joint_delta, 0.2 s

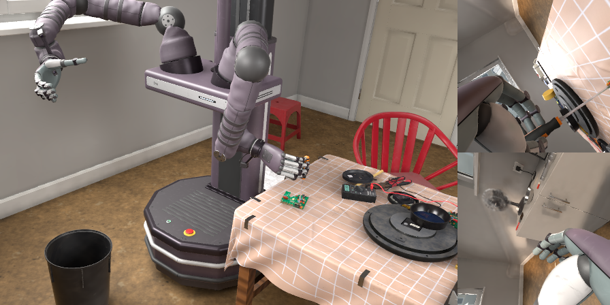R joints 50 62 67 99 25 17 5, 676 -23 448, -6 99 16, 91 12 -41, 114, tips 15 -24 137, 21 109 141, 4 109 141, -13 110 136, -28 111 118. L joints 35 72 -5 125 66 -99 -65, 145 475 152, -75 63 -20, -66 -75 10, 12, tips 14 -28 139, 23 -56 141, 4 -55 140, -13 -53 136, -28 -53 121. Torso joints 467. Camera 1389 1103 810, -73 -55 -41, -63 78 7

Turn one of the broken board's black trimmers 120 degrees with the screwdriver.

R500499501500500500500500 L514474512481530528472488t505466486i497520490m500509495r501506498
